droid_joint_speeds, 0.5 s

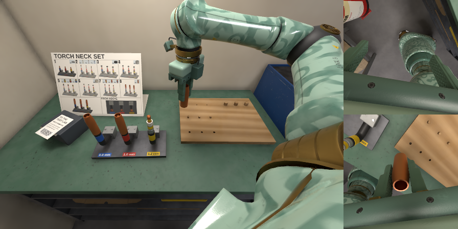R joints 120 70 -96 118 144 -122 80, 421 -332 234, 0 -1 -100, 19 -98 1, 27. L joints 145 65 -110 122 158 -121 98, 383 290 299, 0 0 -100, 0 -100 0, 110. Torso joints 272. Base. Head -40 44. Camera 157 -53 511, 55 -46 -69, -64 -77 0

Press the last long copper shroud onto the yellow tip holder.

[0.08, -0.65, 0.01, -0.15, 0.10, 0.14, 0.31, 1.00, 0.00, 0.00, 0.00, 0.00, 0.00, 0.00, 0.00, 0.00, 0.000, 0.000, 0.000, 0.000, 0.00, 0.00]
